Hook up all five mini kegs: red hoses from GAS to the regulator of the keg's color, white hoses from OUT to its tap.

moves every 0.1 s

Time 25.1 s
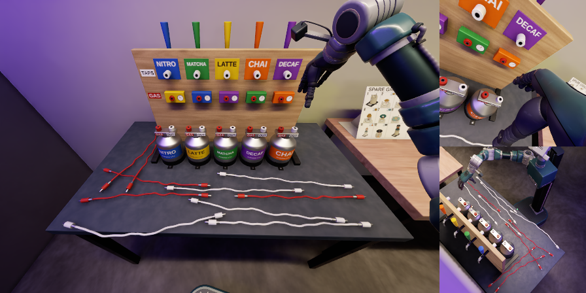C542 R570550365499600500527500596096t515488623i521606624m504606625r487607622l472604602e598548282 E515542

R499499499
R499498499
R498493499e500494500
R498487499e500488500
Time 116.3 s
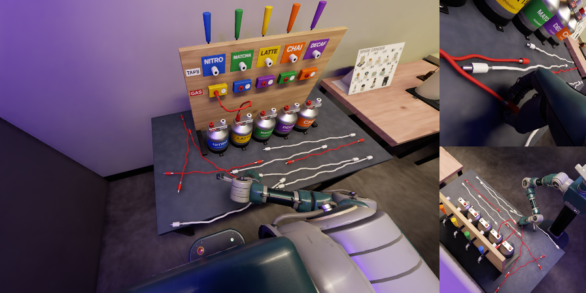C556 R536678314514599496552496585017t515532624i524564625m506564625r490540566l479539559e593614269 E484556

Rt500494502
Rt500494501i500501500
Rt500493501i500501500
Rt500500501i500497500m500497500
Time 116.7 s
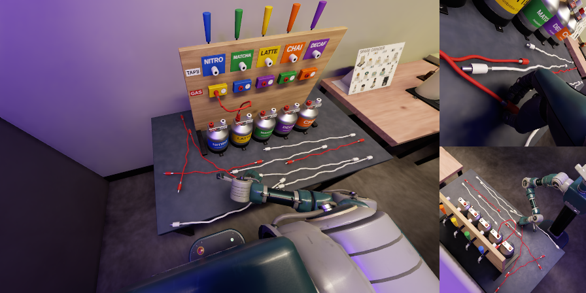C556 R536678314514599496552496585020t515530624i524565625m506565625r490540566l479539560e593614269 E484556

Rt500503500i500495500m500495500
Rt500504500i500495500m500495500
Ri500494500m500495500
Rt502515496i499493498m500494497r500500499l500500499
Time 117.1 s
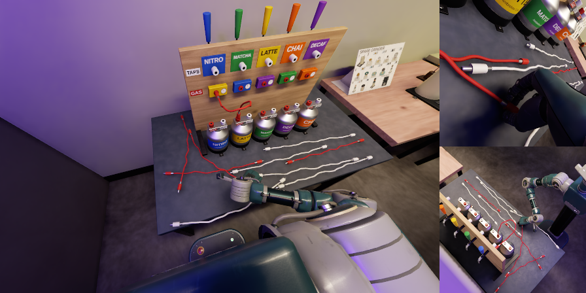C556 R536677314514599496552496585015t515531625i524561626m506561626r490540566l479539560e593614269 E484556

Rt503529487i497486494m499487493r500500497l500500497
Rt505537482i497483492m499484491l501500497
Rt504533485i497485494m499486493r500500497
Rt504534484i497483493m499484492r500500497l501501497
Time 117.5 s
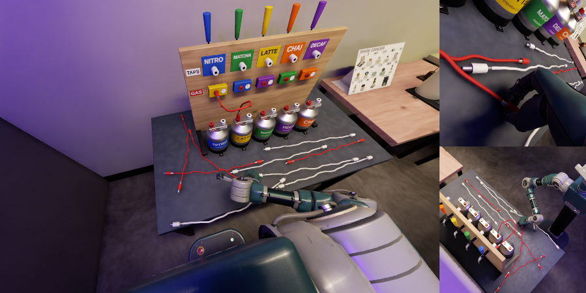C556 R536678314514599496552496585011t515534624i523560625m506561625r490540563l479539557e593614269 E484556

Rt504533484r500500497
Rt504532485r500500497
Rt504531486i499484494m501485493r500500497l500500498
hold
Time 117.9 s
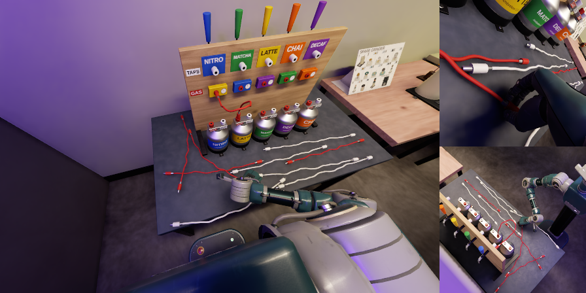C556 R536678314514599496552496585011t515534624i523560625m506560625r490540559l479540554e593614269 E484556

Rt504530487m501486494r500501497l500500498
Ri497485494l500501498
R499500499t503528488i497486495m499487494
R499496499t503527489r499501499
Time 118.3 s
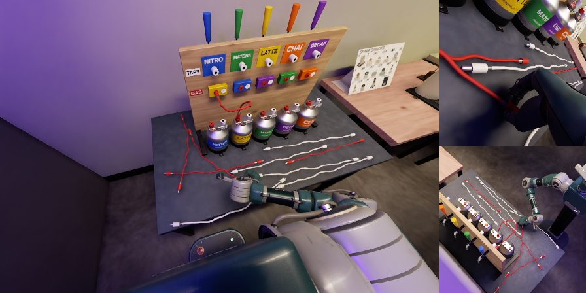C556 R536677314515599496552496585012t515534624i524560625m507561625r491541557l479541552e593614269 E484556

R500490499t503526489i497487495l500501499e504495505
R500482499500499500500r499501499
R500477499499498500500t503525490m498488494r500502499
R500472500497495498500
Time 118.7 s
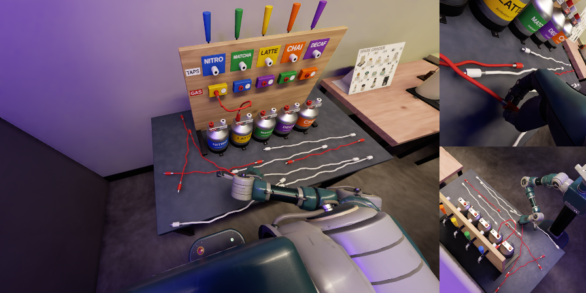C556 R536669314515599495550497587012t515534624i523561625m506560625r490542556l478542551e595612271 E484556

R501469501496490497500t502526489i498486495
R501469503494486497500t503527488i499485494m500487494
R501470503492482495500t503528488
R500471503491479494500
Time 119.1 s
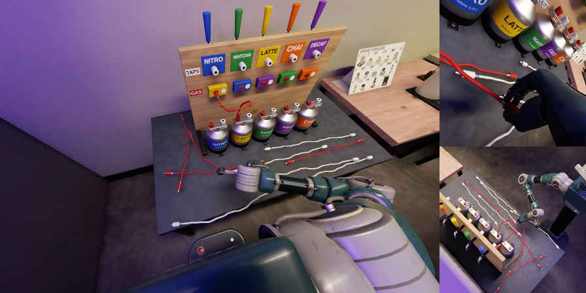C556 R537656315523597489528504596012t515534624i525560625m506560625r490543556l478542551e599605276 E484556

R500472503491478495500
R500475503490478495500
R500477503490477494500e509475514
R500478503490477494500
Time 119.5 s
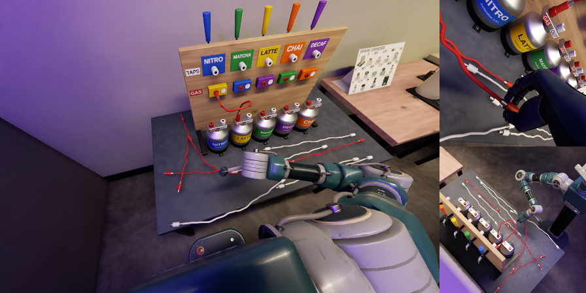C556 R538645316536592485495518598012t515534624i525560625m506561625r490543556l478542551e603596282 E484556

R500478503490477495500
R501478504491477495500
R501477504491477494500
R501475504491477494500
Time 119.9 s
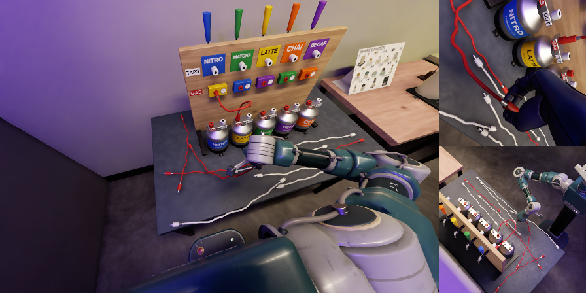C556 R539635318548587487465533587012t515534624i525560625m506560625r490543556l478542551e605587286 E484556

R501474505491477495500t502527489
R503473506491477495500
R503472507491477494500
R504469508492477495500
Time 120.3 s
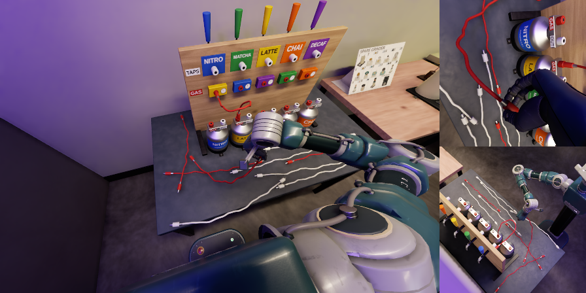C556 R541623322559581494441548565012t515534624i525560625m506560625r490543556l478542551e606581289 E484556

R504467510492476495500
R506465513492476495500
R507463515492476495500
R510460520492477495500
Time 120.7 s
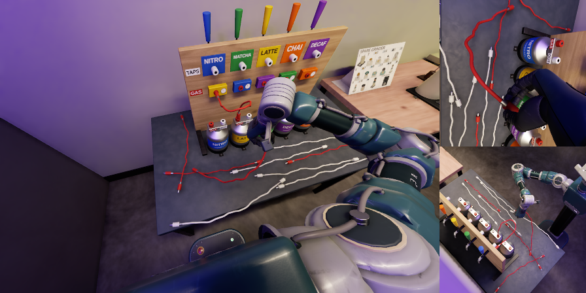C556 R544607329564577507426558534012t515533624i525560625m506560625r490543556l478542551e605575293 E484556

R512460525493477496500
R514465531494479496500e498482509
R515472535495482497500m499488495e497484509
R516481540496484498500e496491508
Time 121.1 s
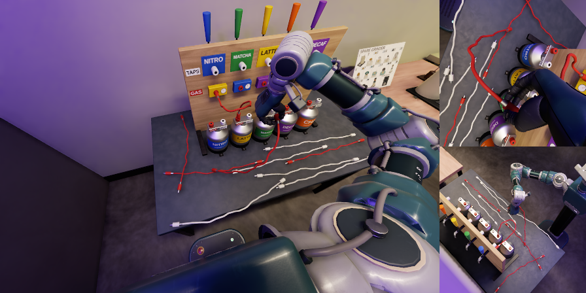C556 R551593344563575519423563506012t515534624i525560625m506560625r490543556l478542551e604568298 E484556

R516490544497485498500e493492510
R514499548498487498500e492494511
R511506549499489499500e487502514
R504511547499491499500e481507518
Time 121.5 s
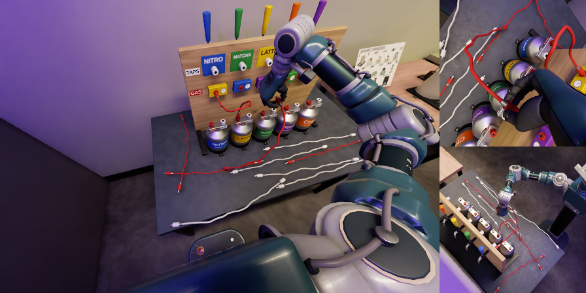C556 R557593365560575527424564489012t515534624i525560625m506561625r490543556l478542551e599567303 E484556

R497515545499492499500e477508520
R487516540500494499500e473508522
R478516535501495499500e470506523
R468516530501496500500
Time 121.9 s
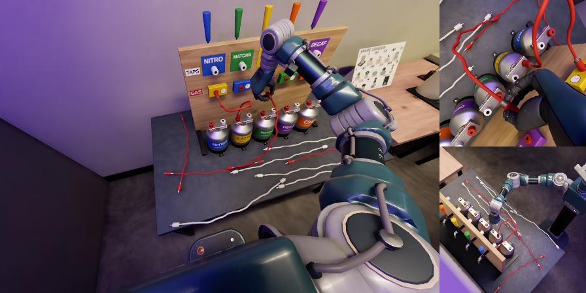C556 R551600383558575531426564482012t515534624i525560625m506561625r490543556l478542551e588569313 E484556

R462516526500497500500
R461514520
R464511516501499500500
R470508513
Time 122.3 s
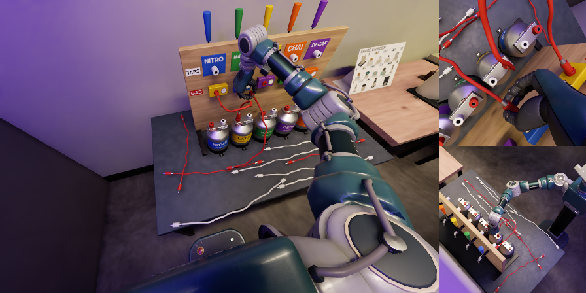C556 R537606391557576532426564480012t515534624i525560625m506561625r490543556l478542551e573571321 E484556

R476507511501499500500
R483504511
R490501510
R495499505
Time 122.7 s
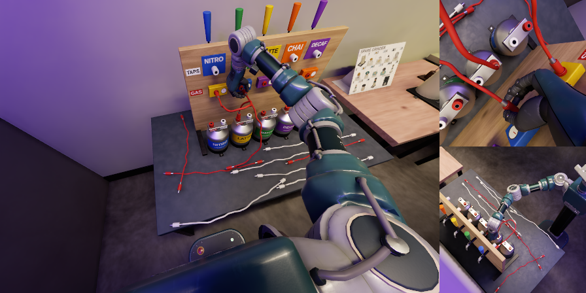C556 R529608398557575533426564480012t515534624i525560625m506561625r490543556l478542551e564571324 E484556

hold
hold
hold
hold
R499501500501500500500
